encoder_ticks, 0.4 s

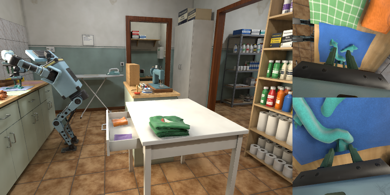R joints 130 23 -94 86 98 -89 -26, 557 -96 908, 0 0 -100, 100 -2 0, 47. L joints 152 25 -95 84 -63 100 -30, 518 113 1092, 1 -1 -100, 100 -1 1, 30. Torso joints 342. Base. Camera -512 2365 1291, -25 -94 -25, -97 25 1
3524,2313,973,3030,3159,1035,1747,47,3778,2328,968,3006,1328,3185,1712,30,342,0,0,2048

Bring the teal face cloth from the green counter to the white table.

3524,2313,973,3030,3159,1035,1752,42,3778,2328,968,3007,1328,3185,1712,30,342,0,0,2048
